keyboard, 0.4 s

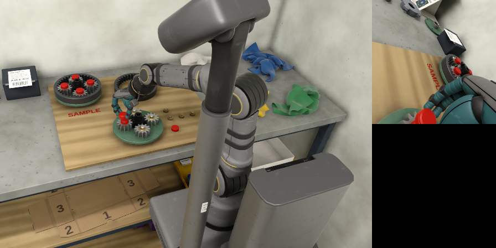R -139 710 897, 0 100 0, -85 0 53, 21, tips 13 22 104, 20 55 106, 5 56 105. Base. Camera 814, 6 63 77, 100 -10 0

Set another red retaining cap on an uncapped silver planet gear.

> d46 f6 s10 q2 x15
